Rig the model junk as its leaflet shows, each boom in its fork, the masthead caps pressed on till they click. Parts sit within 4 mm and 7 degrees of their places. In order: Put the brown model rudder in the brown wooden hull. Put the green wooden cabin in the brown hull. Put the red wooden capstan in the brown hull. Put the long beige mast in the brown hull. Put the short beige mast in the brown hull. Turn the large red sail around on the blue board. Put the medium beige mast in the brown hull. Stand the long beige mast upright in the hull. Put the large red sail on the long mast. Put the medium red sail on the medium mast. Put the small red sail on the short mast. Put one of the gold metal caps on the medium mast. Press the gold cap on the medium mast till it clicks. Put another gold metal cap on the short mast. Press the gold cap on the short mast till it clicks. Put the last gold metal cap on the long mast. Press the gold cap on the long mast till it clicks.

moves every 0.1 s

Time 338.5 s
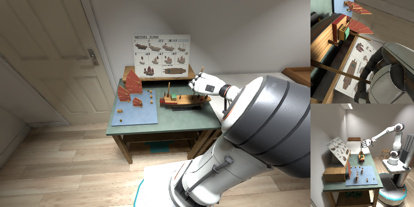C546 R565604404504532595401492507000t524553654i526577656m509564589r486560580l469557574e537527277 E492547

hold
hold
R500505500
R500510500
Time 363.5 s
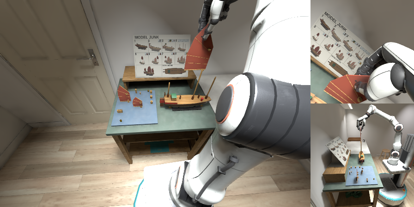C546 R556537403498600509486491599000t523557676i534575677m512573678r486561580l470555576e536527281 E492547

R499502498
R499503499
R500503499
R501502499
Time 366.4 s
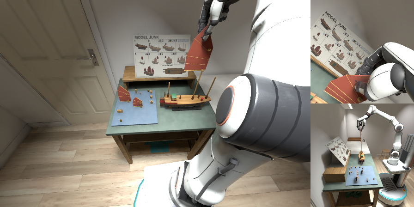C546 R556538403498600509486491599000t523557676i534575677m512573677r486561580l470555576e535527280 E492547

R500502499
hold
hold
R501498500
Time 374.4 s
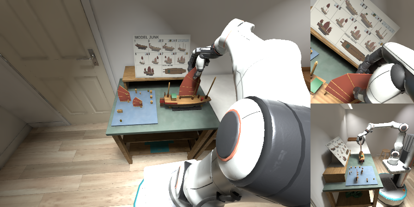C546 R556589402497600508486492599024t521544676i534589678m509589678r486557593l470555584e531526268 E492547

R500485499
R496474499
R488466500
R474471501500501500500
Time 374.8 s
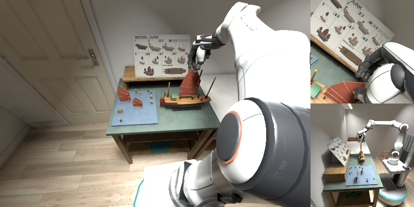C546 R552577403497600508486492599024t521544676i534589678m509589678r486557593l470555584e531526268 E492547

R459489502
R450504503
R448512503500501500500
R449514503
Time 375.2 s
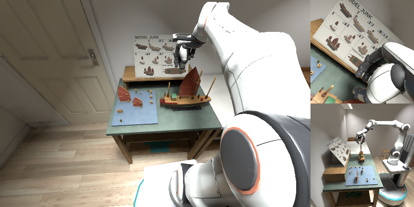C546 R530579404498600508488492599024t521544676i534589678m509589678r486557593l470555584e531527265 E492547

R448515503501501500500
R450515503
R449515503501501501500
R449515503
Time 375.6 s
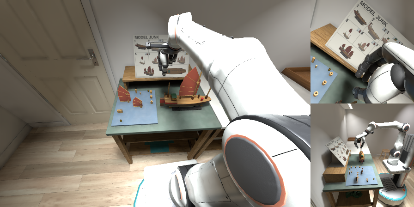C546 R508586406499600508490492599024t521544676i534589678m509589678r486557593l470555584e533526265 E492547

R449515503500501501500
R450515503
R450514503
R449515503501501501500
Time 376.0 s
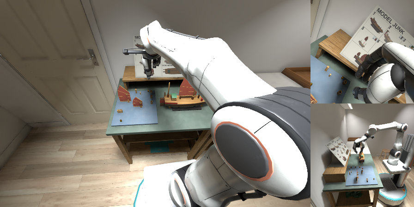C546 R485592408500600508491492599024t521544676i534589678m509589678r486557593l470555584e532526272 E492547

R449515503
R449515503
R450515503500501501500
R450515503
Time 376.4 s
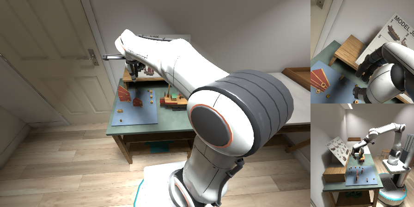C546 R462599409500600508493492599024t521544676i534589678m509589678r486557593l470555584e526527282 E492547

R450514503
R451514503501501500500
R455513502
R466512501
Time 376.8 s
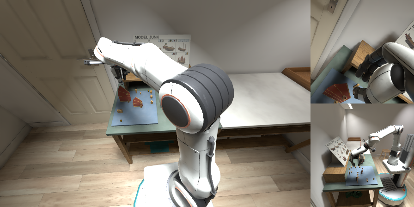C546 R441606411501600509494491599024t521544676i534589678m509589678r486557593l470555584e515530292 E492547

R480512501
R492509500
R499504500500500501500
hold
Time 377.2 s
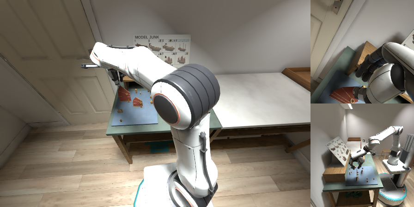C546 R437609411501600509494491599024t521544676i534589678m509589678r486557593l470555584e512532295 E492547

hold
hold
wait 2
R502498499
hold
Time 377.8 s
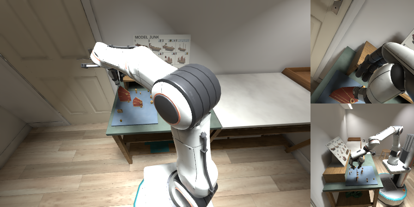C546 R438609411500600509494491599024t521544676i534589678m509589678r486557593l470555584e512532295 E492547

R502498499
hold
hold
R503505497502500501500
R504511495503500501500
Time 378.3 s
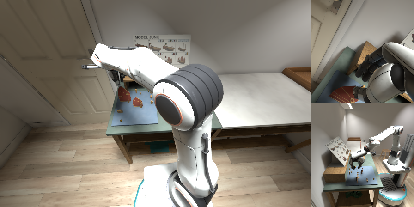C546 R438611410500599510494490599024t521544676i534589678m509589678r486557593l470555584e513532294 E492547

R503516495502500501500
R501518498
R501519499
R502517500
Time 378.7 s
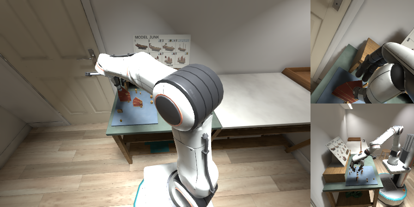C546 R438619410499599511494489599024t521544676i534589678m509589678r486557593l470555584e513532294 E492547

R502513500
R501508499
R501503499
hold
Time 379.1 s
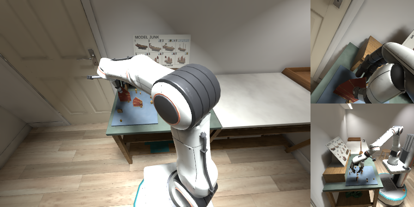C546 R439622410499599511494489599024t521544676i534589678m509589678r486557593l470555584e512532295 E492547

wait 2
Rt500504500i500496500m500495500
hold
Rt500504500i500496500m500495500
Rt500503500i500496500m500495500
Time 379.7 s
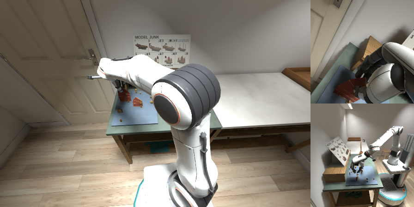C546 R439622410499599511494489599016t522547676i534585678m509584678r486557593l470555584e512532295 E492547

Rt500503500i500496500m500495500
Rt500503500i500495500m500495500
Rt500503500i500495500m500495500
Rt500503500i500495500m500495500
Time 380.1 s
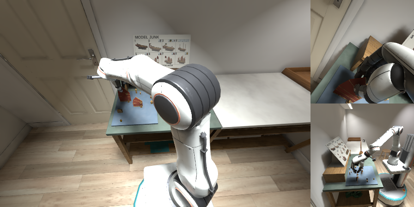C546 R439622410499599511494489599006t522551676i534579678m509578678r486557593l470555584e512532295 E492547

Rt499504500i500495500m500495500
Ri499495500
Rt500504500
Rt501510497i498496498m500495497r499500499l501500499
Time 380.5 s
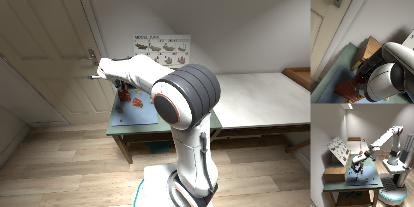C546 R438622410499599511494489599000t521553677i534575678m509574678r486557593l470555584e512532295 E492547

Rt502521492i498491496m499490494r499500496l501501496
Rt504530486i497486493m499485491r500500496
Rt503529488r500500496l501501496
Rt503529488i496486494m498485492r500500496l501501496
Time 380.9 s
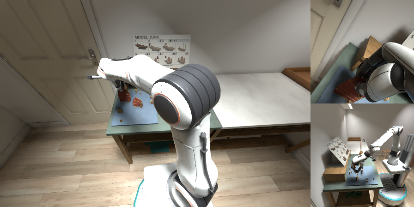C546 R439622410499599511494489599000t522556676i534573677m511573677r486557589l470556580e512532295 E492547

Rr500501496
Rr500501496l500501497
Rt504529488r500501496l500501497
R501495499
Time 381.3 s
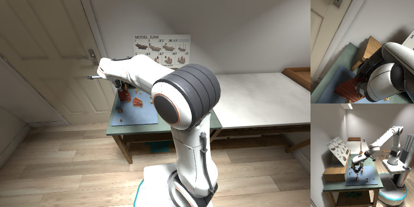C546 R439622410499599511494489599000t521556676i533574677m508573677r486558584l470558576e512532295 E492547

R501490500r500501497l500501497
R501484500
R501480500499500500500r499502498l500501498
R501479499
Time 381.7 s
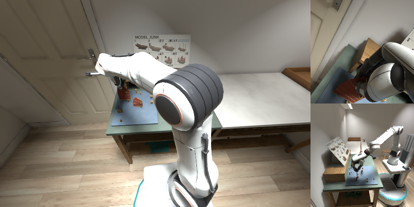C546 R438617410499599511494489599000t521556676i533574677m508573677r486559581l469559573e513532294 E492547

R501483499
R501489499r500502499
hold
hold
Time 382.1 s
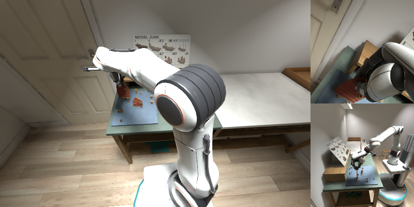C546 R438612410499599510494490599000t521556676i533574677m508573677r486561580l469559572e513531294 E492547

hold
Rl501498502
hold
Rl502498502
Rl502498502
Rl502498502
Rl502498502
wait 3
R502489499
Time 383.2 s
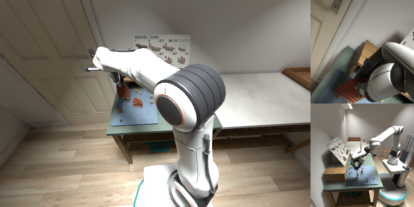C546 R438612410499599510494490599000t521556676i533574677m508573677r486561580l471555576e513531294 E492547

R502478499
R505465499
R511458499
R521455498
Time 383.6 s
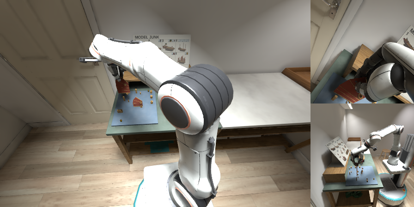C546 R441598410499599511494489599000t521556676i533574677m508573677r486561580l471555576e516530291 E492547

R531459497
R540464497500499500500
R547471497
R550475498
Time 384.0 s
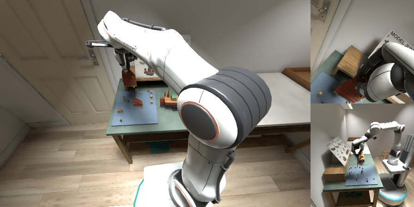C546 R457583409499599511493489599000t521556676i533574677m508573677r486561580l471555576e524528284 E492547

R550475498
R549475497
R548476497
R549477497500500499500
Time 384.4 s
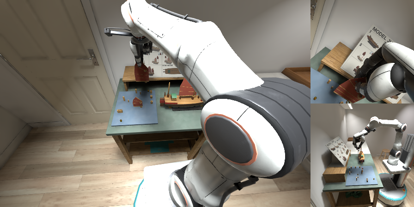C546 R478572408498599511493489599000t521556676i533574677m508573677r486561580l471555576e530526276 E492547

R549476497
R549475497
R549475498
R549476498500499499500
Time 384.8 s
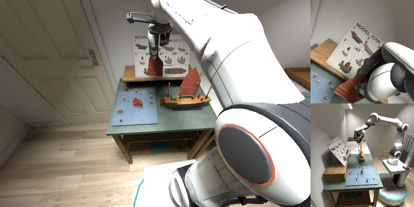C546 R499562408498599511493489599000t521556676i533574677m508573677r486561580l471555576e533526270 E492547

R548477497
R548476497
R549476498
R549476498
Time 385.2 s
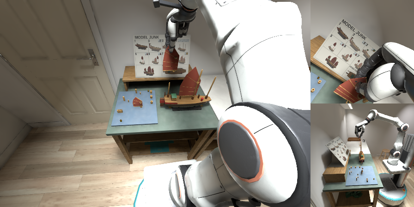C546 R521551407498599511492489599000t521556676i533574677m508573677r486561580l471555576e532526269 E492547

R548477498499500499500
R549476498
R549476498
R548477498
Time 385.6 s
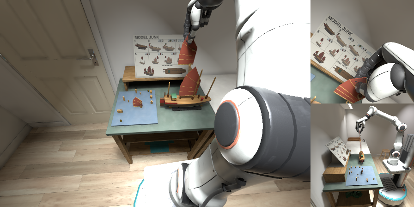C546 R542541406498599511492489599000t521556676i533574677m508573677r486561580l471555576e533526275 E492547

R548477498
R549477498
R549478498499499500500
R549483498
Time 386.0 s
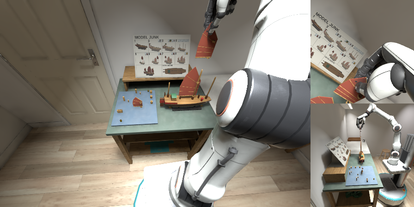C546 R563531405497599511491489599000t521556676i533574677m508573677r486561580l471555576e539528287 E492547

R549492498
R541513499
R530533500
R515541500
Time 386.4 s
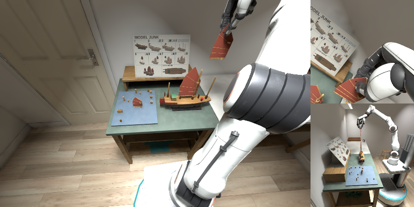C546 R581535404497599510490490599000t521556676i533574677m508573677r486561580l471555576e544529291 E492547

R505541499
R500539499
R499537500
R499529500
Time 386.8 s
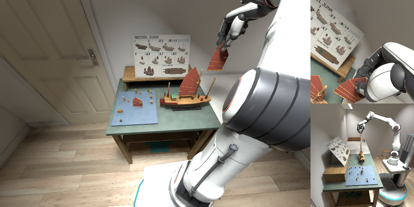C546 R583553404497599510491490599000t521556676i533574677m508573677r486561580l471555576e540528284 E492547

R500520499
R500510499
hold
hold
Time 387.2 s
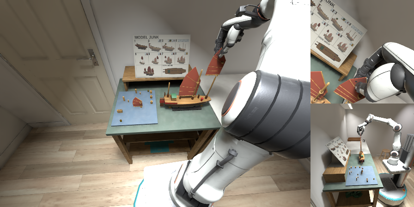C546 R583559404497599510491490599000t521556676i533574677m508573677r486561580l471555576e539527282 E492547

hold
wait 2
R499499499
R498500500
hold
